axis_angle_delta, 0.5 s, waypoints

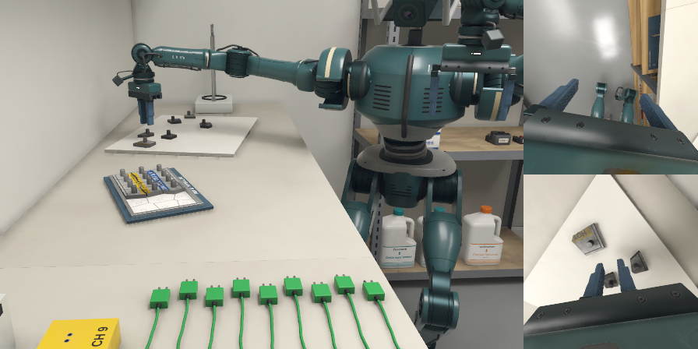R 166 -786 79, 0 0 -100, -33 -94 0, 24. L 480 129 226, 0 0 -100, 0 -100 0, 110. Base. Camera 1433 73 391, -89 -33 -31, -35 94 0

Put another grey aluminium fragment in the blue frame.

right position: -5.2 -3.6 -1.0; rotation: -0.04 0.02 1.00 13.0
left position: 0.0 0.0 0.0
base: 0.0 0.0 0.0
